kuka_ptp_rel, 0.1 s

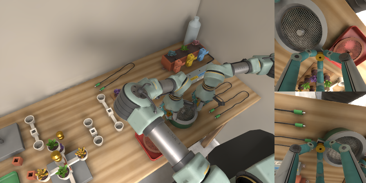R joints 83 26 -92 106 -131 106 151, 461 -81 74, 0 0 -100, 25 97 0, 23, tips 0 -19 147, 17 10 146, -17 9 146. L joints 102 21 -119 104 -105 76 -136, 471 86 77, 0 0 -100, -97 23 0, 23, tips 0 18 146, 16 -10 146, -19 -11 146. Torso joints 370. Base. Camera 94 461 918, 54 -27 -80, -41 -91 3

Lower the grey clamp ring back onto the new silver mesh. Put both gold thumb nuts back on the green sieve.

R: PTP_REL {A1 1.49, A2 -0.14, A3 -1.55, A4 0.03, A5 1.80, A6 -1.63, A7 -10.09}
R: GRIP(29.7)
R: SET_thumb({thumb_x 0.0, thumb_y -1.0, thumb_z 0.1})
L: PTP_REL {A1 -0.44, A2 0.30, A3 1.26, A4 0.08, A5 -1.02, A6 1.67, A7 10.59}
L: GRIP(27.9)
L: SET_middle({middle_x -1.0, middle_y -1.0, middle_z 0.1})
SET_torso({t1 -2.6})
